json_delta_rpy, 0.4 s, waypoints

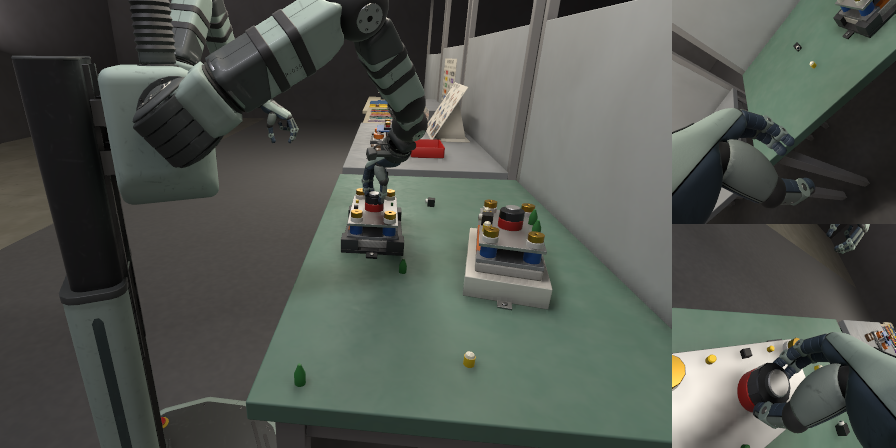R 483 -32 950, -1 0 -100, -6 100 0, 36, tips 12 15 104, 21 64 105, 5 63 105, -8 35 48. L 374 389 1015, 0 -1 -100, -94 34 -1, 37, tips 12 -15 105, 20 -64 105, 5 -64 105, -8 -34 55. Base. Camera 53 -863 1248, 34 86 -37, 93 -37 1

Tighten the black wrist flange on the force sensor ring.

{"right": {"position": {"x": -1.7, "y": -0.3, "z": 0.2}, "rotation": {"roll": -0.1, "pitch": 0.0, "yaw": -5.5}, "grip": 0.26, "thumb": {"thumb_x": 4.9, "thumb_y": 19.0, "thumb_z": -4.0}, "index": {"index_x": -2.0, "index_y": -11.0, "index_z": -2.0}, "middle": {"middle_x": 0.0, "middle_y": -10.9, "middle_z": -3.0}, "ring": {"ring_x": 0.0, "ring_y": 1.0, "ring_z": -0.8}}, "left": {"position": {"x": -0.8, "y": -0.1, "z": 0.3}, "rotation": {"roll": 0.3, "pitch": 0.1, "yaw": -0.2}, "grip": 0.47, "thumb": {"thumb_x": 0.0, "thumb_y": 0.3, "thumb_z": 0.1}, "index": {"index_x": 0.9, "index_y": -0.5, "index_z": 0.9}, "middle": {"middle_x": 0.0, "middle_y": -0.1, "middle_z": 0.0}, "ring": {"ring_x": 0.0, "ring_y": 0.1, "ring_z": -0.6}}, "base": {"forward": 0.0, "left": -0.1, "turn_left": 0.0}}
